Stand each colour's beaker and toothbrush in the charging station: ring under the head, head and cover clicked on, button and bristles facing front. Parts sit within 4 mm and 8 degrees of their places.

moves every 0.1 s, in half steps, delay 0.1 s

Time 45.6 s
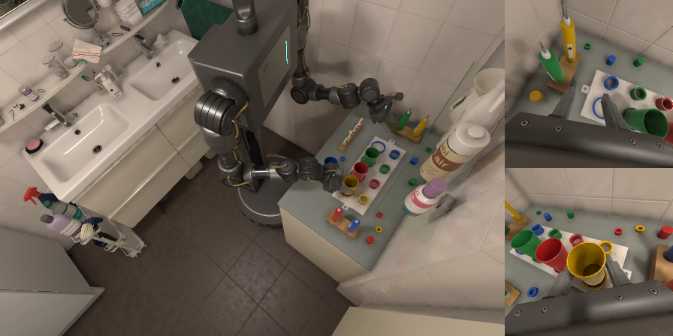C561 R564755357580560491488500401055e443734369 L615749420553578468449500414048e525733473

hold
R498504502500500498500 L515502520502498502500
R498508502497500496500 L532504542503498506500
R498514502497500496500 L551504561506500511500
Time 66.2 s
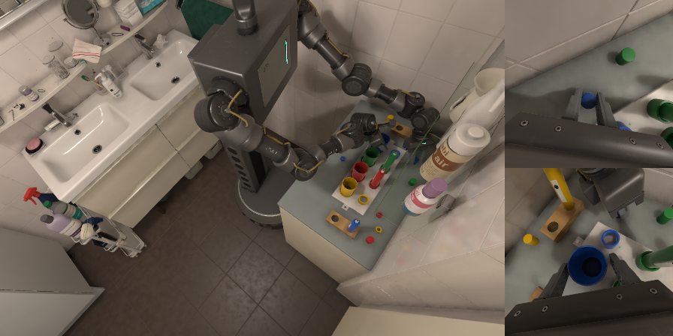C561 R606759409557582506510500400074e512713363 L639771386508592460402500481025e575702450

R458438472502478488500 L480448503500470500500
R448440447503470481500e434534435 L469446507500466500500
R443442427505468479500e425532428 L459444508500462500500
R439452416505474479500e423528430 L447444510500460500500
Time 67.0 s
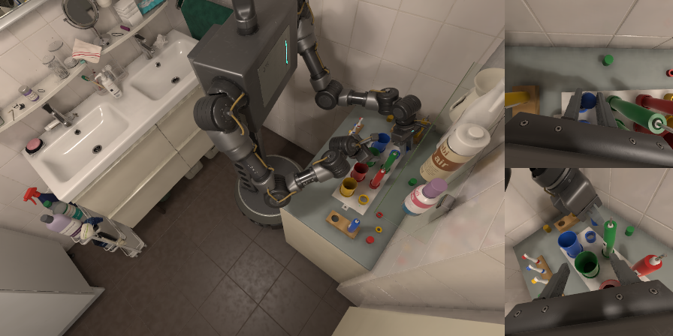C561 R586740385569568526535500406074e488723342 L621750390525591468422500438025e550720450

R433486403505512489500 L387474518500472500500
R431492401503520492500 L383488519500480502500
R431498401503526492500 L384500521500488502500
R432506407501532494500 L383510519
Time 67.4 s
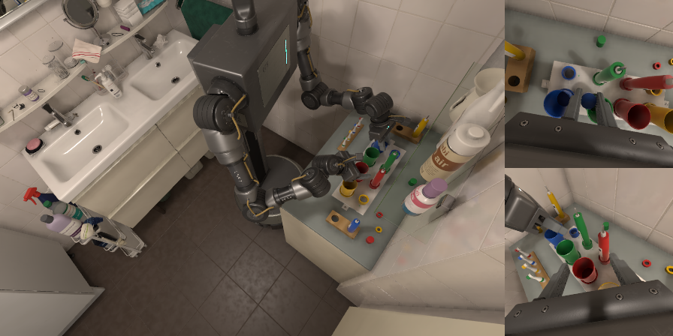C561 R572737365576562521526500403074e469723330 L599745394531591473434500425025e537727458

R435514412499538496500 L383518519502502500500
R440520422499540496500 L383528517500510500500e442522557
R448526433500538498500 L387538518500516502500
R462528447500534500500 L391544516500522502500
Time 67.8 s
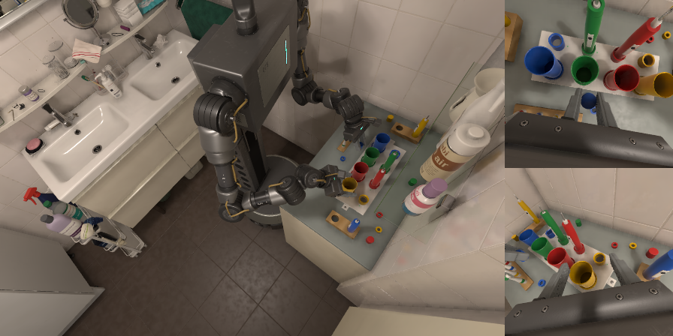C561 R559740348581559502502500400074e446726331 L577748397531591472432500427025e526732470

R478530463500528500500 L397548513500528500500
R491526477500520500500 L407550511500532500500
R499514490498512500500 L421550509500534502500
L440544507500528502500
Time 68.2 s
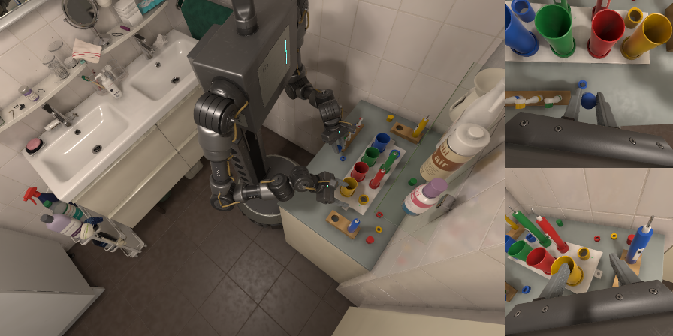C561 R555745342580559489485501401074e436729343 L557757400525591467419501441025e517735483

L460540504500522500500
L480528501500514500500
hold
hold
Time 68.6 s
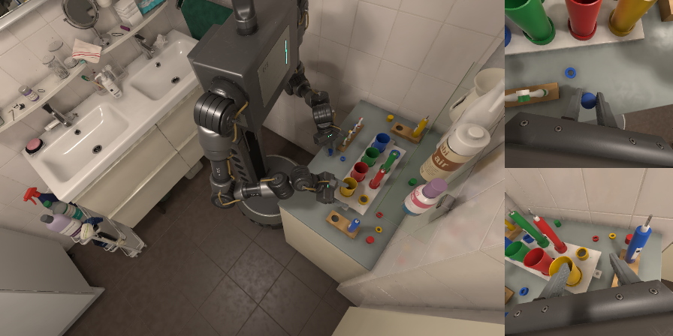C561 R555745341579559487484500401074e436730346 L550764401520591464412500452025e515735489

L500500500
hold
L500504502
L502516502
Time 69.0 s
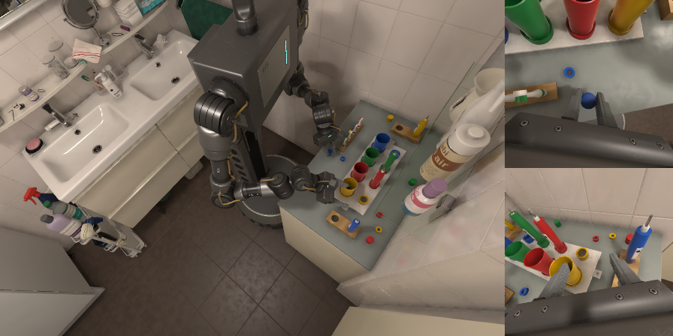C561 R555745342579559487484500401074e436730346 L550765401520591464412500452025e514735489

L502528502
L502530500
L500526500
L500520500
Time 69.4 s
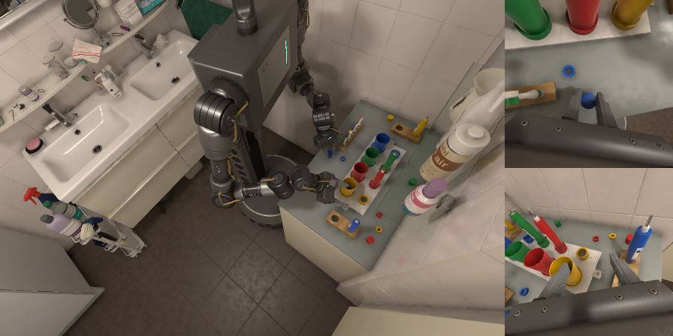C561 R555745342579559487484500401074e436730346 L550770401520591464412500452025e520734493

L498516500
hold
hold
hold
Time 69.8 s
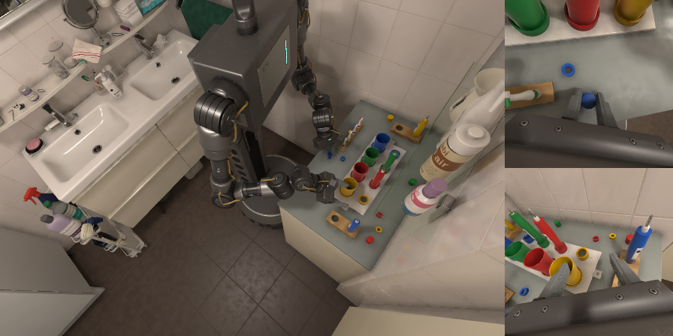C561 R555745342579559487484500401074e436730346 L550772401520591464412500452025e524734494

L500500500500500500517
hold
hold
R500500500 L500500500
R509504495500504500500 L497490505
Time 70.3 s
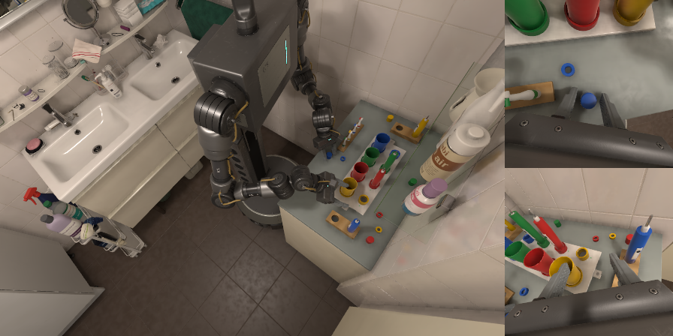C561 R555745342579559487484500401074e436730346 L550772401520591464412500452042e524734495

R526510484500512502500 L492470511
R547520475503518504500 L494456525500492500500
R566532468503522506500 L504452540498478498500
R582544466501520510470 L521462547497468496487
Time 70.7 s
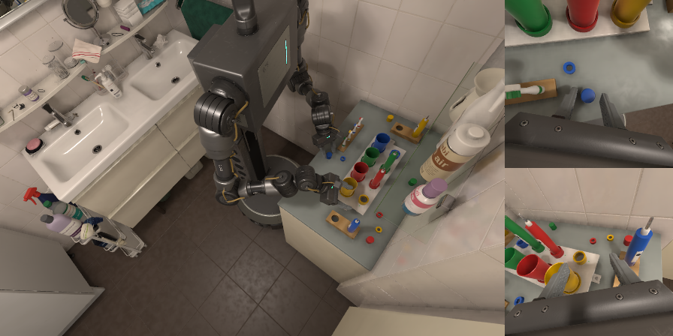C561 R560747339578560482478500403074e442732350 L549767403520591464413500451042e518734494

R592552468502514512500 L542482551497464496500e553488547
R593558472504506514500 L553502547498462498500e554486541
R587562475504498514500 L556514540498462500500e564482537
R572562482504490514500 L554522527500466500500e574480526
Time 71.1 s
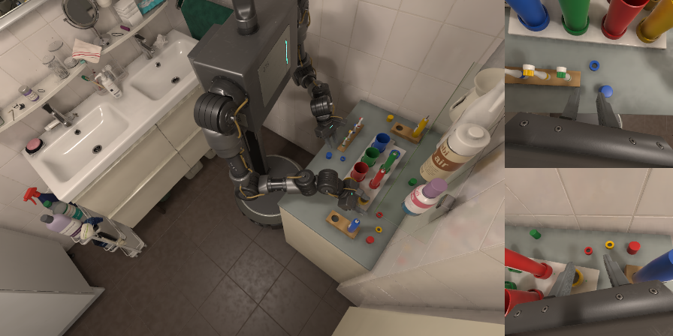C561 R577757333571566476468500405045e461733353 L556763413530590468427500432029e527732503

R559560487504486514500 L552530511500470500500e574480506
R541552492503488510500 L546530495500478498500e559486489
R531542493 L536528487e542490484
R518530495 L522518487e518496487
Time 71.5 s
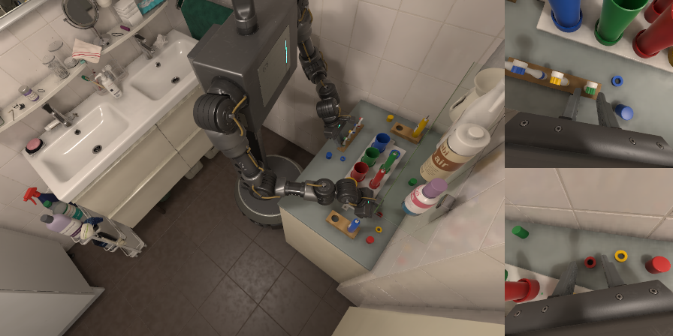C561 R589768330567572483475500403044e476729352 L566768416536590475442500418029e541728505

L509508493
hold
R498500500 L498500500
hold
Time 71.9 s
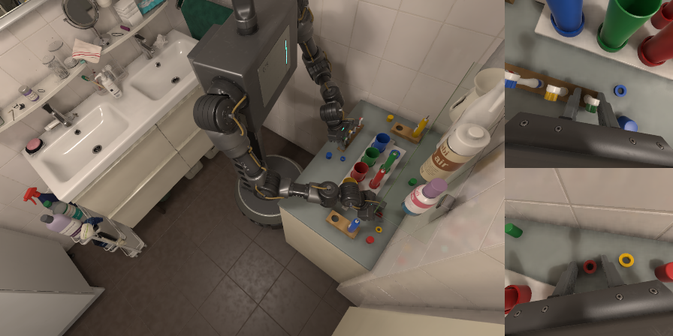C561 R592772329567573484476500403044e479729351 L569770414537590475443501418029e544728503

hold
L500500500500500500471
hold
hold
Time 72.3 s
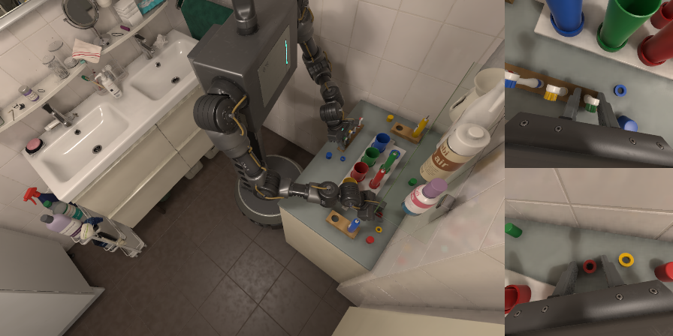C561 R592772329567573483476500403044e478729351 L569770414537590475443501418029e544728503

hold
hold
hold
L500496498
L500476498
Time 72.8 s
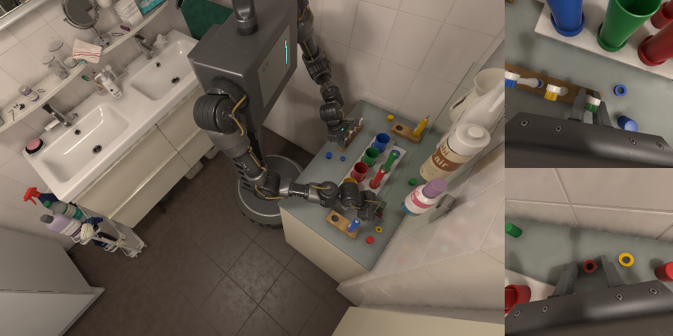C561 R592772329567573483476500403044e478729351 L569770414537590475443501418013e544728503

L501454496
L518434483498498500500
L536424469
L552422454500496500500
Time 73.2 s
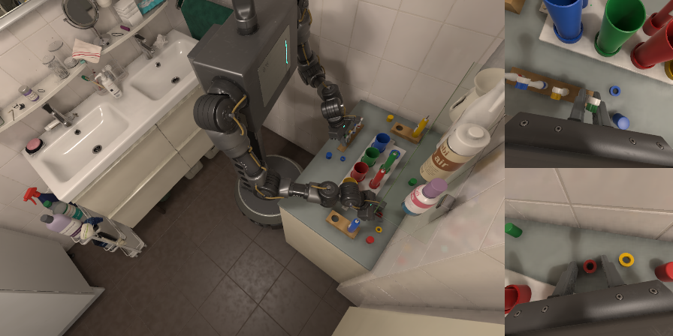C561 R592772329567573483476500403044e478729351 L570763413536590475443500418013e533732498

L561424445
L568426438
L568430438
L568432436
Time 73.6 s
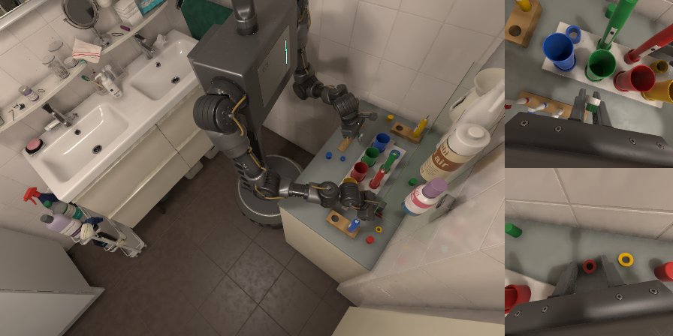C561 R592772329567573483476500403044e478729351 L581748403536590475445500417013e529733477

L569434435
L568438436
L564444440
L557454447500502500500
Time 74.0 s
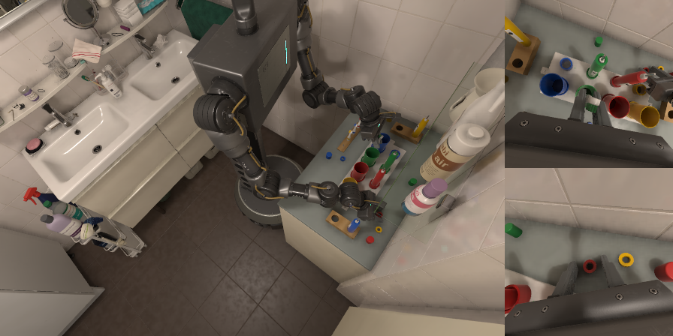C561 R592772329567573483476500403044e479729351 L594735390536590476445500417013e539727458

L550464456
L540476466
L531486475498502498500
L518496485
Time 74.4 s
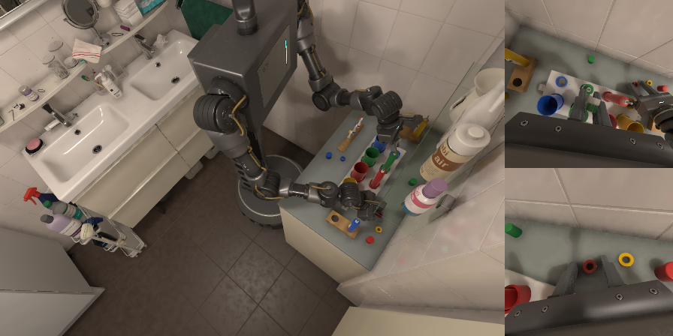C561 R592772329567573483476500403044e478729351 L605728381536590476444500417013e548719448

hold
hold
hold
L500502502
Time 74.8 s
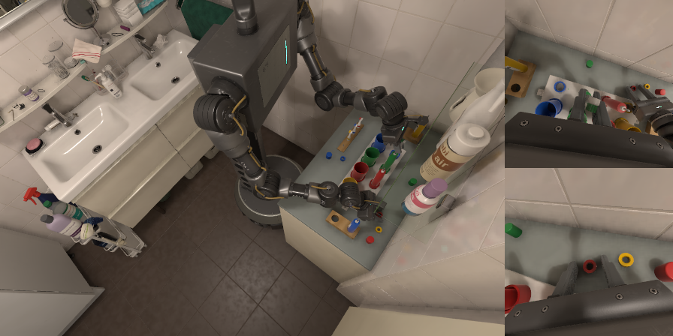C561 R592772329567573483476500403044e478729351 L607727379536590474443499418013e550718447

L500506502
L500512502
L500518500
L500526500
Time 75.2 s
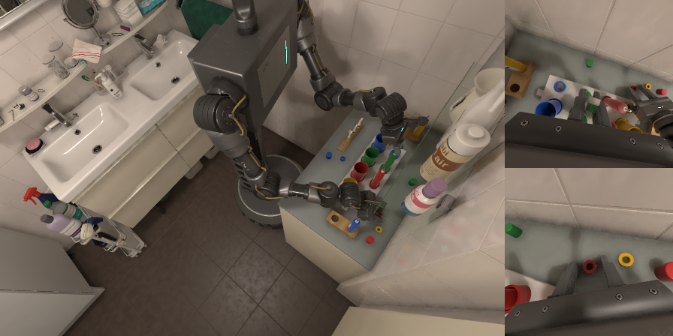C561 R592772329567573483476500403044e478729351 L607729379536590474443499418013e550719447

L500532500
L500536500
L502544500
L502542500502500502500
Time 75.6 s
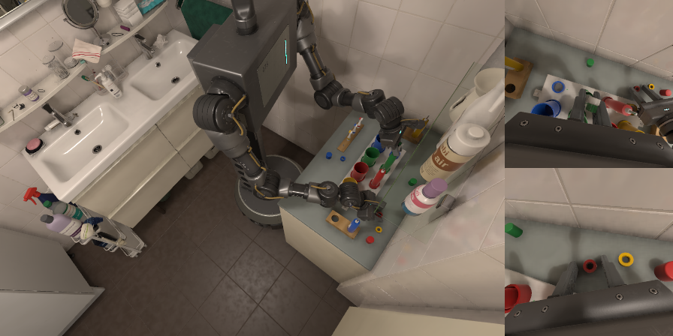C561 R591772329567573483476500403044e479729351 L607733379537589474443499418013e550720450

L504536499
L502512500
L500490502
L500486502
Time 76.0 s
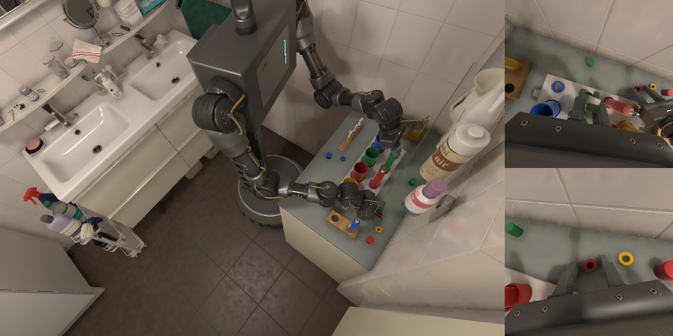C561 R591772329567572483476500403044e478729351 L607734379537589474443500418013e550720451

hold
hold
L498496500
hold
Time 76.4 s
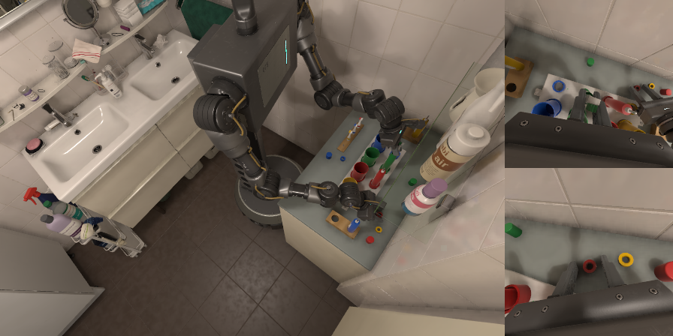C561 R592772329567573483476500403044e478729351 L607733379536590475443500418013e550720449

hold
hold
L498506500
R500500500500500500474 L500510500500500500523
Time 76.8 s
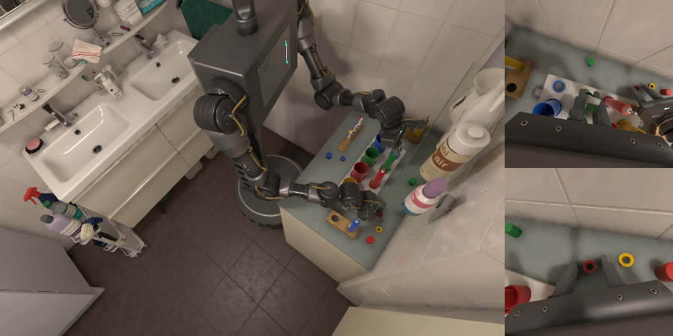C561 R592772329567573483476500403044e479729351 L607733379536590475443500418013e550719449

L500510500
hold
hold
R498496500 L500496502
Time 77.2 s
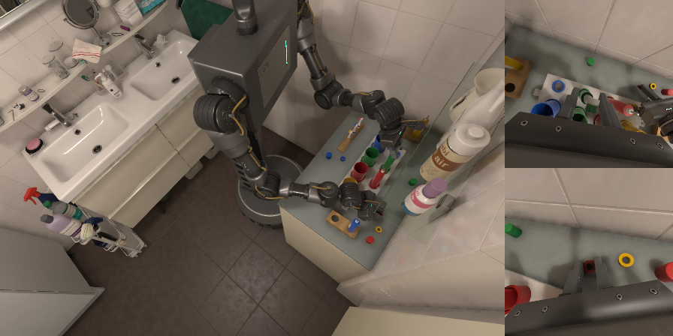C561 R592772329567573483476500403021e479729351 L607734379536590475443500418036e550720450

R498476502 L498478502
R499452506 L502458500500502500500
R496426517500498500500 L518452487498514498500
R494410529500496500500 L541462476497524496510
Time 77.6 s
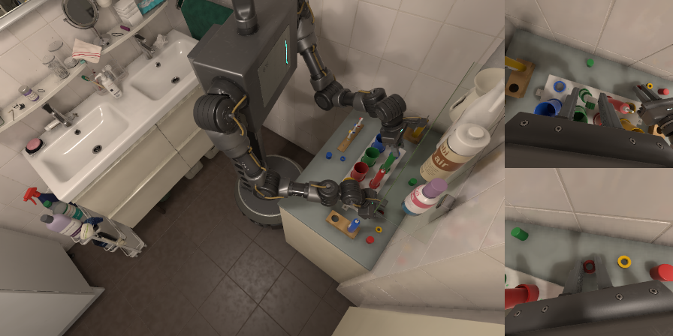C561 R592766330567573483476500403021e478729351 L607729379536590474442500418036e550719448

R492402544500494500500 L562480465495534495500
R494400555500494500500 L575498459495536493500
R495404565500494500500 L578518454493538493500
R496406573500492500500 L576532455493538493500
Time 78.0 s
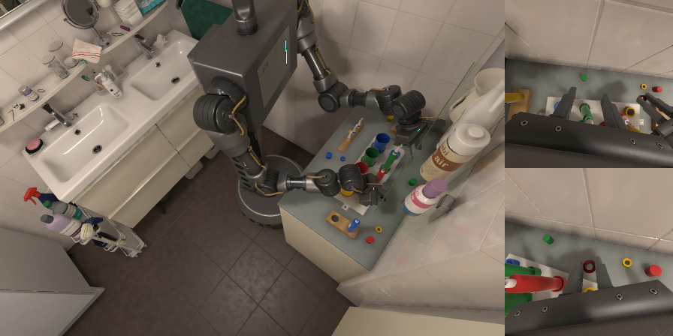C561 R590747339567573486479500402021e479729355 L620726371532588464425500433046e553713440

R501416577500492500500 L565552460491538493500
R503424578500492500500 L553568464489538494500e548474509
R507440574500492502500 L534588473489538494500
R509458565500492502500 L518594483489536494500
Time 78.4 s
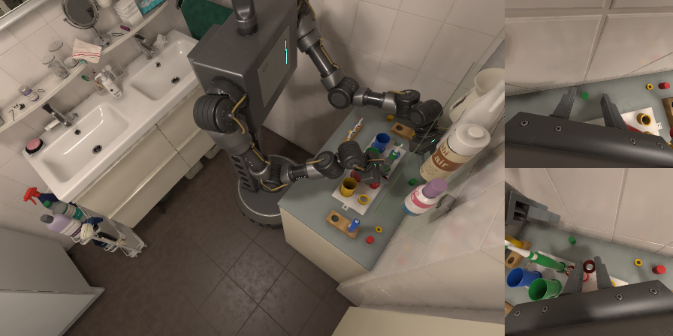C561 R590731353568572489484500401021e484728359 L632737363524584451411500455046e561707438

R513478551500492500500 L503590492489530495500
R513498533 L495570497489524495500
R508504515 L494542499
L496518501498506498500
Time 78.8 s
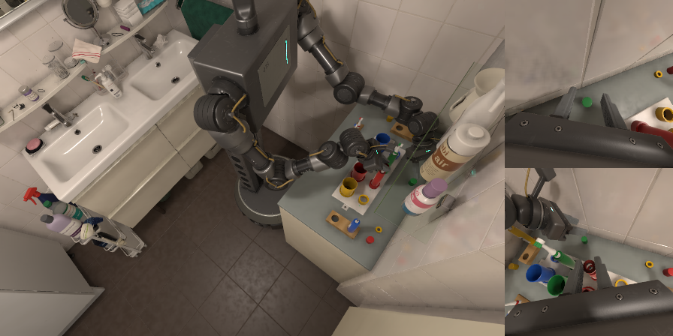C561 R592728362568573492488500401021e488727360 L632753362516580442404500473046e567705442

R500500500
hold
hold
R500508498 L496526501496508501500
R500518498 L492552501492516499500
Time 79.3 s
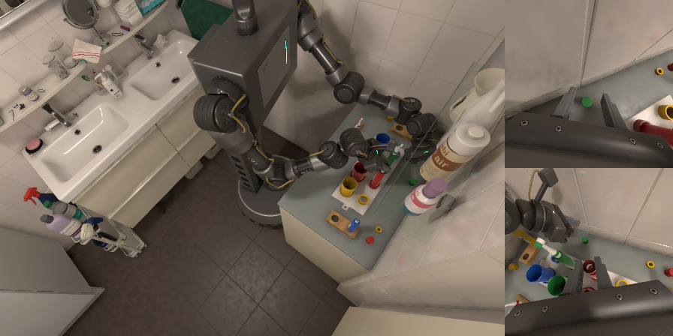C561 R592728363568573492488500401021e488727360 L632754362516579441403500475046e567705443

R500526498 L490568501492520499500
R502530500 L494564499492516499500
R500530500 L496556501496510499500
R498524500 L498544500
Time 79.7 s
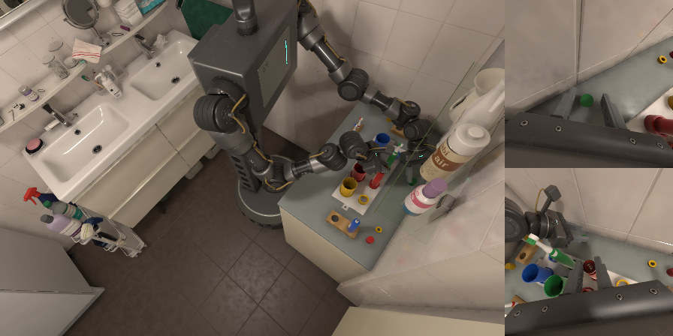C561 R593732362568573492488500401021e486727358 L631765361509576436401500486046e572702444

R498518500 L498526500
R498514500
R500508500
hold
